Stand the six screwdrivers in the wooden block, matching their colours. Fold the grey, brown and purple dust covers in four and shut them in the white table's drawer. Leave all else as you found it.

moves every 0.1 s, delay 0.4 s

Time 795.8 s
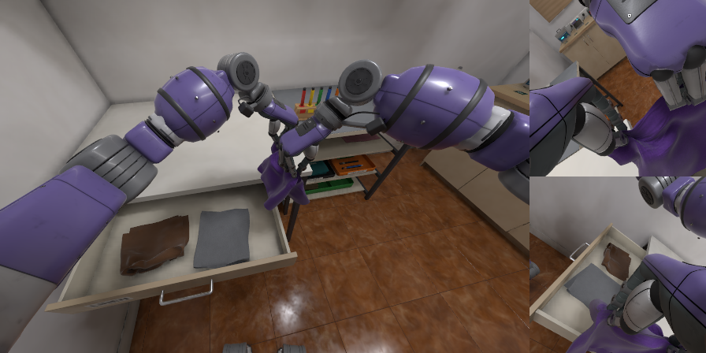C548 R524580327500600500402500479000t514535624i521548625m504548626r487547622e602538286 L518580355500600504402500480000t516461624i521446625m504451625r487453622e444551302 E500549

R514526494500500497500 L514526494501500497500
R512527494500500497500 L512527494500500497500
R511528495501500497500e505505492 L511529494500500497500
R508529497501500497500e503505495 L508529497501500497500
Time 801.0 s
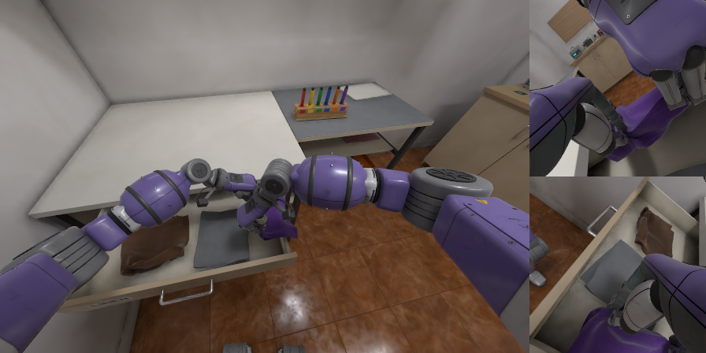C548 R494629312524597504405525481000t514535624i521548625m504548626r487547622e572561295 L489629340523597509405525481000t516461624i521446625m504451626r487453622e415578272 E500549

R495501499 L496502499
hold
hold
hold
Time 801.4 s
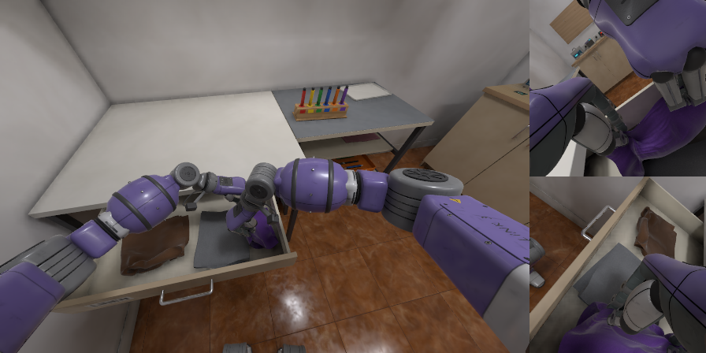C548 R488631311526596505405527481000t514536624i521549625m504549626r487547622e567562296 L483631339525596509405526481000t516461624i521446625m504451626r487453622e412579270 E500549

hold
L499500500
R496501499 L495501499500500499500
R490503498500500499500e490499503 L490502498
R485504496e485500503 L485503497
R482504496501500499500 L482504497500500499500
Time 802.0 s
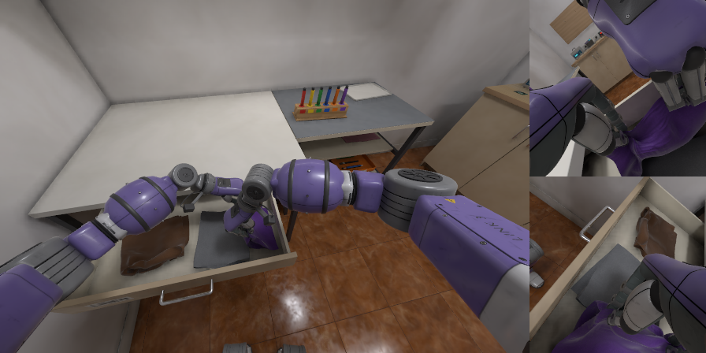C548 R487631311526596505405526481000t514536624i521549625m504549626r487547622e567562296 L482631339525596509405526482000t516461624i521446625m504451626r487453622e412579269 E500549

R482505496501500499500 L482505497
R482505496500500499500 L482505496500499499500
R482505496500500499500 L481505496
R482505496 L481505497500500499500
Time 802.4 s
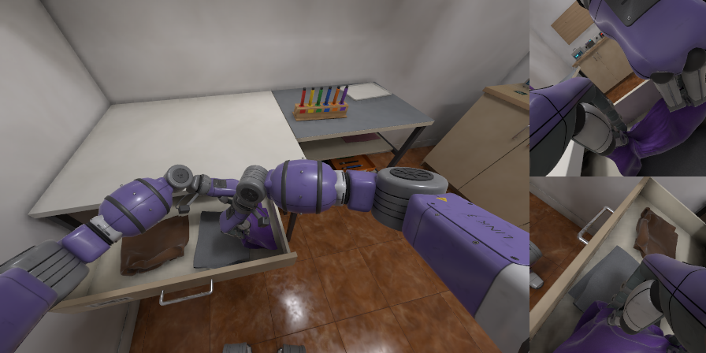C548 R483632310527596505406527481000t514536624i521549625m504549626r487547622e561563297 L477632338526596509406527481000t516461624i521446625m504451626r487453622e409579267 E500549

R482505497501500499500 L482506496
R482507496 L482507496500500499500
R483508496500500499500 L483508497
R484509497 L484509497500500499500
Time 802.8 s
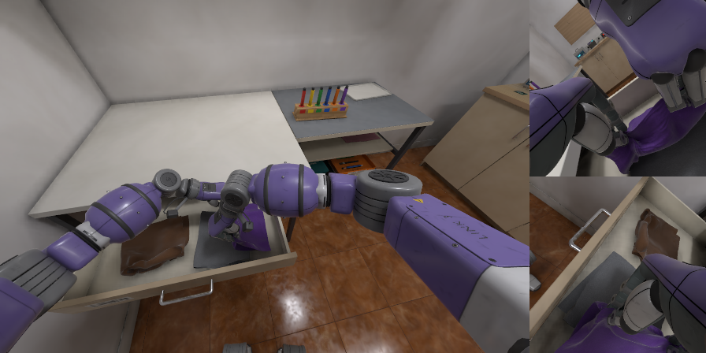C548 R475634308528596505406529481000t514536624i521549625m504549626r487547622e552565297 L469634336527596510406529481000t516461624i521445625m504451626r487453622e406579263 E500549

R484510497 L483510497
R484510497501500499500 L484511496500500499500
R484510497e480510491 L484510497
R483511496e481511489 L484510497501500499500
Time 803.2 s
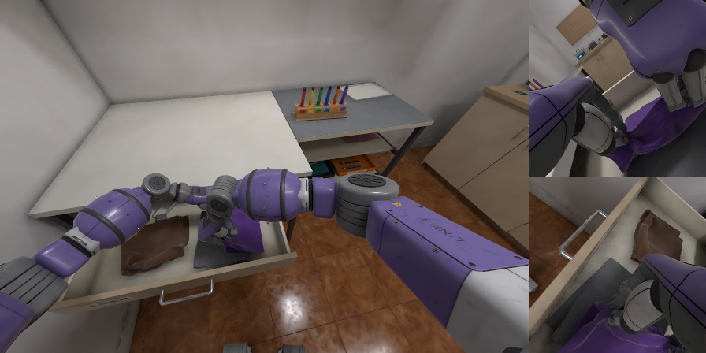C548 R467638307530595506407531481000t514536624i521549625m504549626r487547622e544567295 L461638335529595510407530481000t516461624i521445625m504451626r487453622e405579261 E500549

R486509497500500499500 L486509497
R488507497 L488507498
R491506498 L491506498
R494504499 L494504498
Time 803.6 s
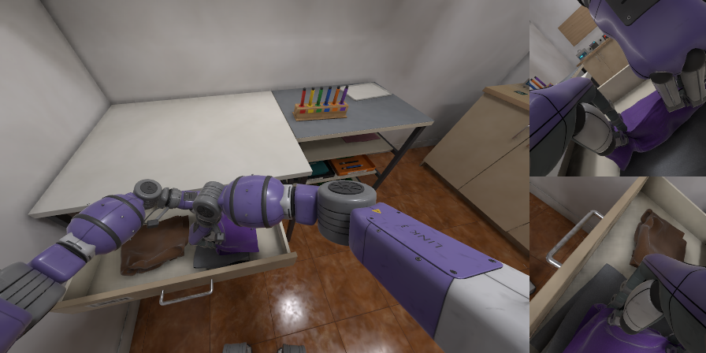C548 R460642305531595506407532481000t514536624i521549625m504549626r487547622e535570292 L454642333530595510407532481000t516461624i521445625m504451626r487453622e405580259 E500549

L497502500
hold
R500500500 L500500500
hold
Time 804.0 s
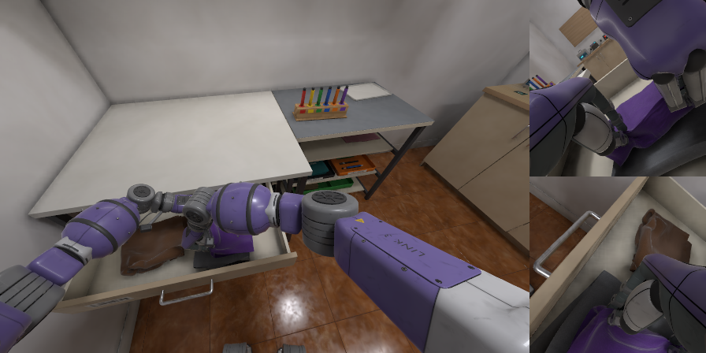C548 R455645304532595506407533481000t514536624i521549625m504549626r487547622e530571289 L449645332531595511407532481000t516461624i521446625m504451626r487453622e405580258 E500549

L499500500500500499500
R498503500 L498502500
R495505499e494505494 L496504499
R494506498e492507492 L494506499500501500500
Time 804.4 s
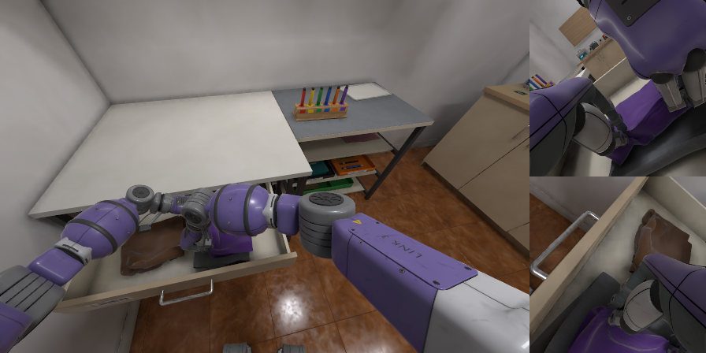C548 R455645304532595506407532481000t514536624i521549625m504549626r487547622e529571289 L449645332531595511407532481000t516461624i521446625m504451626r487453622e405580259 E500549

R494505498t507545474i496473484e493506493 L494506499t506458475m502515491
R496503499501501500500t505534484i498483491m501493495r499505501e496503496 Lt503470485i499517492m501507495r500495501
Rt502509496i499503499m500510499r499515501 Lt500495497i500499498m500491499r500486501
R500500500t501490500i500518501m500518499r500519501 Lt499513501i499487500m501484500r499481501
